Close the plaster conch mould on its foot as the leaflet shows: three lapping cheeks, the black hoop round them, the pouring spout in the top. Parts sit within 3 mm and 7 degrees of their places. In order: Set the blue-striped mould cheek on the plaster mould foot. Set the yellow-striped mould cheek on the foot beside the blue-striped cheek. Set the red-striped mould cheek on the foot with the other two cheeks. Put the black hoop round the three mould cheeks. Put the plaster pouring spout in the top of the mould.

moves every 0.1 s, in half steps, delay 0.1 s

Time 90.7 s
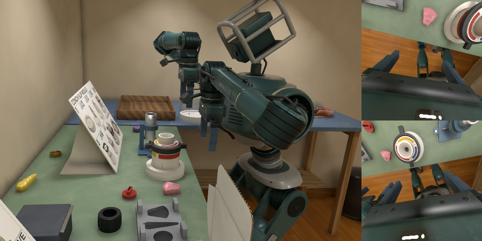C516 R504554509500600500483500598110e481503580 L522573463500600500486500599110e551536395

done
